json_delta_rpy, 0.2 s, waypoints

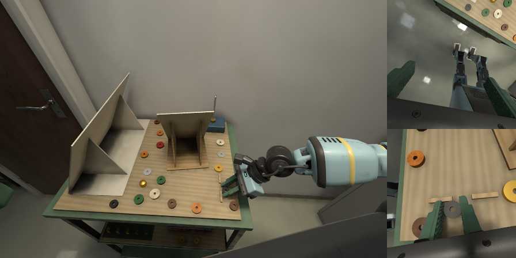R 372 -181 29, 10 62 -78, 99 -15 1, 25. L 260 240 388, 0 0 -100, 0 -100 0, 110. Base. Head -12 43. Camera 138 -17 562, 72 -15 -68, -21 -98 0

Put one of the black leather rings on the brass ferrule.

{"right": {"position": {"x": 6.2, "y": -1.3, "z": 12.1}, "rotation": {"roll": 0.1, "pitch": 0.3, "yaw": -0.5}, "grip": 0.19}, "base": {"forward": 0.0, "left": 0.1, "turn_left": 0.0}}
